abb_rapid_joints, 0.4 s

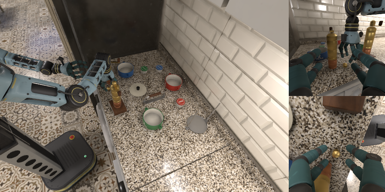R joints 38 17 -51 70 -141 87 45, 505 -127 56, 0 0 -100, -99 14 0, 40, tips 19 -28 131, 19 28 131, -19 28 131, -19 -28 131. L joints -6 30 -43 95 16 20 92, 436 27 136, 73 -68 0, -68 -73 0, 68, tips 19 42 131, 19 -42 131, -19 -42 131, -19 42 131. Torso joints 916. Base. Camera 192 -730 813, 45 41 -79, 72 -69 5
T_ROB_R: MoveAbsJ [38.5,16.7,-50.9,69.8,-141.3,86.9,44.7], vmax, fine, tool0;
T_ROB_R: g_MoveTo 39.6;
T_ROB_R: Set_thumb [18.6,-28.1,131.1];
T_ROB_R: Set_index [18.6,27.7,131.4];
T_ROB_R: Set_middle [-18.6,28.0,130.8];
T_ROB_R: Set_ring [-18.6,-27.7,130.9];
T_ROB_L: MoveAbsJ [-6.1,30.3,-43.4,94.9,16.3,20.2,91.6], vmax, fine, tool0;
T_ROB_L: g_MoveTo 68.0;
T_ROB_L: Set_thumb [18.6,42.0,131.0];
T_ROB_L: Set_index [18.6,-42.2,131.0];
T_ROB_L: Set_middle [-18.6,-42.1,131.3];
T_ROB_L: Set_ring [-18.6,42.0,131.2];
Set_torso [916.4];
Set_base [0.0,0.0,0.0];

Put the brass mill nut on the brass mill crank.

T_ROB_R: MoveAbsJ [38.0,14.4,-52.2,62.2,-142.2,80.4,42.5], vmax, fine, tool0;
T_ROB_R: g_MoveTo 39.9;
T_ROB_R: Set_thumb [18.6,-28.3,131.2];
T_ROB_R: Set_index [18.6,28.1,131.4];
T_ROB_R: Set_middle [-18.6,28.3,130.9];
T_ROB_R: Set_ring [-18.6,-28.0,131.0];
T_ROB_L: g_MoveTo 67.6;
T_ROB_L: Set_thumb [18.6,42.3,131.0];
T_ROB_L: Set_index [18.6,-42.3,131.0];
T_ROB_L: Set_middle [-18.6,-42.2,131.3];
T_ROB_L: Set_ring [-18.6,42.3,131.2];
